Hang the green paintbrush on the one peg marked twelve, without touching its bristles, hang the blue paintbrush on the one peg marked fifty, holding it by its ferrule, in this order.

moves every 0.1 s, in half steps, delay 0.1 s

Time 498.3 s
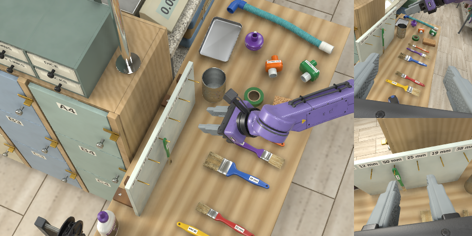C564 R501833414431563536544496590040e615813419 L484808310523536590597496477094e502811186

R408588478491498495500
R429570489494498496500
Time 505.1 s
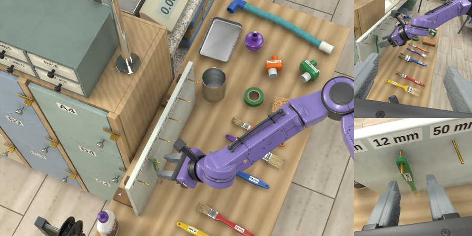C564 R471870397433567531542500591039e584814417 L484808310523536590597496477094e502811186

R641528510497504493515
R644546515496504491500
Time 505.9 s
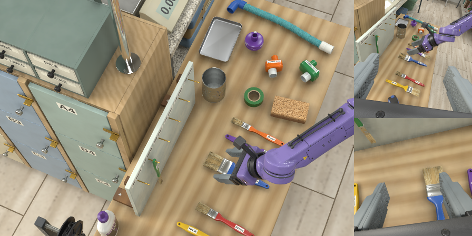C564 R512882402439573531545500589073e622824419 L484808310523536590597496476094e502811186

R533598538497504493500
R509576529
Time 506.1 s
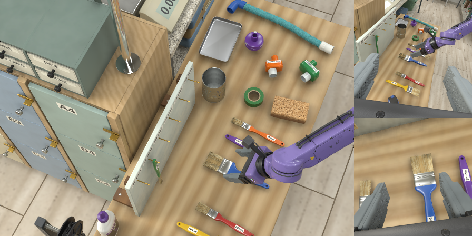C564 R520892406442576530547500588073e627826417 L484808310523536590597496477094e502811186

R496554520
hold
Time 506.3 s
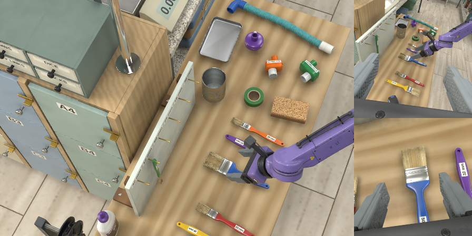C564 R522899408444577530548500588073e627826417 L484808310523536590597496477094e502811186

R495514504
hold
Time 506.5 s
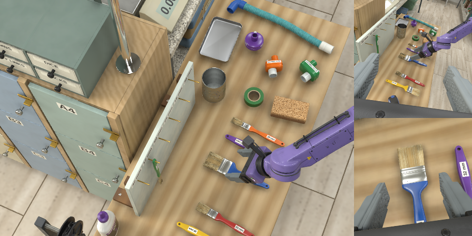C564 R521903410444577530548500588073e625826418 L484808310523536590597496477094e502811186

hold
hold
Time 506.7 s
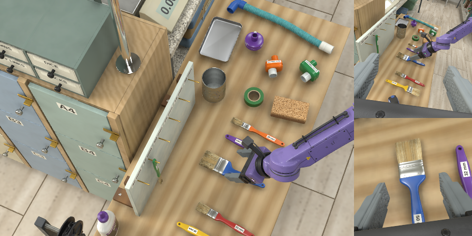C564 R521903410444577530548500588073e624826418 L484808310523536590597496477094e502811186

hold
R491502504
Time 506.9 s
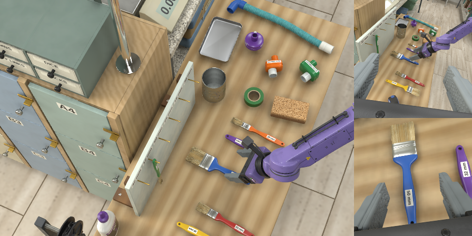C564 R521903410444577530548500588073e624826418 L484808310523536590597496477094e502811186

R479502507
R459506512501500502500
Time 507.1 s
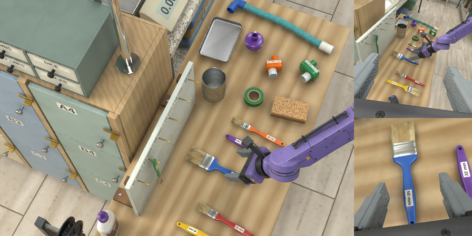C564 R521903410444577530548500588073e624826418 L484808310523536590597496477094e502811186

R442510518e441496510
R432516520502502504500e427498509
